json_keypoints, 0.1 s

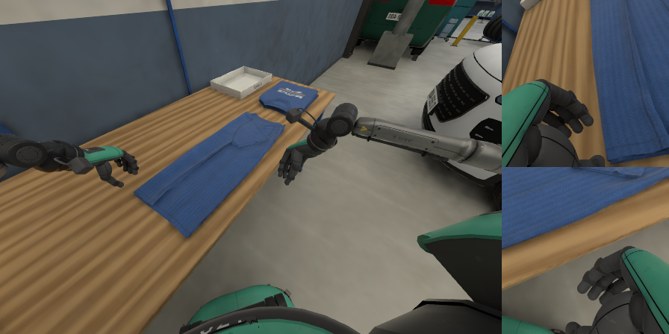R 406 -216 109, -37 41 -83, 89 -10 -44, 34, tips 15 22 125, 21 71 125, 4 72 126, -12 72 121, -28 74 109. L 525 249 100, 0 0 -100, -85 52 0, 35, tips 15 -22 124, 21 -72 125, 4 -72 125, -12 -72 121, -28 -74 109. Base. Head -15 42. Camera 128 -22 507, 64 -19 -75, -26 -97 3
{"right": {"points": [449.6, -265.3, 209.6, 381.4, -213.2, 121.5, 429.7, -218.9, 97.4], "thumb": [15.2, 22.2, 124.6], "index": [20.7, 71.3, 125.2], "middle": [3.6, 71.9, 125.5], "ring": [-12.3, 72.3, 121.2], "little": [-27.6, 73.6, 109.1]}, "left": {"points": [525.5, 249.2, 220.2, 502.1, 263.3, 100.2, 548.5, 234.7, 100.2], "thumb": [15.0, -22.1, 124.2], "index": [20.9, -71.7, 125.3], "middle": [3.9, -71.6, 125.0], "ring": [-12.5, -71.8, 121.4], "little": [-27.6, -73.8, 109.1]}, "base": [0.0, 0.0, 0.000], "head": [-0.263, 0.734]}

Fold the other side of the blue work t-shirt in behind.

{"right": {"points": [456.2, -204.2, 195.3, 382.7, -150.8, 112.3, 429.1, -157.3, 84.8], "thumb": [15.1, 21.8, 124.4], "index": [20.7, 71.6, 125.5], "middle": [3.4, 72.7, 125.5], "little": [-27.8, 73.4, 109.3]}, "left": {"points": [525.5, 249.5, 219.8, 502.1, 263.5, 99.8, 548.4, 234.9, 99.8], "thumb": [14.9, -21.8, 124.4], "index": [21.0, -72.1, 125.1], "middle": [4.6, -72.1, 124.7], "ring": [-12.4, -71.4, 121.2], "little": [-27.3, -73.7, 109.3]}, "base": [-0.1, 0.1, 0.000]}
